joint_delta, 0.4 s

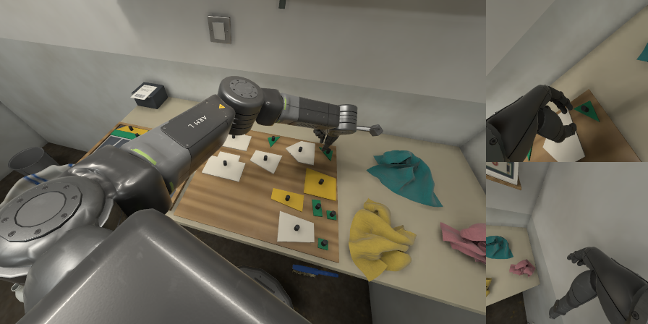R joints 159 58 -104 75 -94 115 -145, 350 -466 622, 0 0 -100, 87 -50 0, 96, tips 15 -12 123, 21 106 124, 4 106 125, -13 107 122, -28 104 102. L joints 83 6 -106 55 56 -62 80, 644 49 65, -2 1 -100, -96 -29 1, 26, tips 15 -26 125, 24 -67 126, 6 -67 125, -10 -40 66, -21 -39 60. Torso joints 365. Base. Head 33 52. Camera 57 38 599, 51 34 -79, 55 -84 0

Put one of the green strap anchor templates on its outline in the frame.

R499503500509501500506500 L466432512364512566412501i500499500m500500500r500500500l500500500 T503 B500500500
